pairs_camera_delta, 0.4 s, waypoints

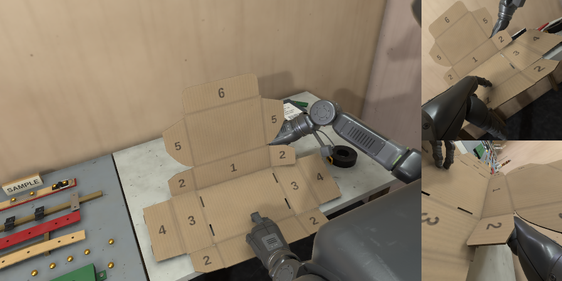R 178 44 945, -13 52 84, -99 2 -17, 27, tips 52 105 75, 26 141 101, 4 153 102, -17 145 97, -40 122 85. L 142 257 761, 3 47 88, 32 83 -45, 96, tips 15 12 123, 23 -105 124, 7 -114 123, -10 -40 67, -21 -39 59. Base. Camera 658, -10 -81 -58

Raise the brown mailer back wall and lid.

R: position x=+28 y=+24 z=-64 rotation rx=+5.7 ry=-5.4 rz=-2.1 grip=+1 thumb thumb_x=+3 thumb_y=-1 thumb_z=-1 index index_x=+1 index_y=+3 index_z=-4 middle middle_x=+0 middle_y=+1 middle_z=+0 ring ring_x=+0 ring_y=+0 ring_z=+0 little little_x=+0 little_y=+0 little_z=+0 | L: position x=+0 y=+16 z=+7 rotation rx=-3.8 ry=+0.9 rz=-0.6 grip=-10 thumb thumb_x=+0 thumb_y=+0 thumb_z=+0 index index_x=+1 index_y=+0 index_z=+0 middle middle_x=-2 middle_y=+34 middle_z=+4 ring ring_x=+0 ring_y=+0 ring_z=+0 little little_x=+0 little_y=+0 little_z=+0 | base forward=+1 left=+0 turn_left=+0.0
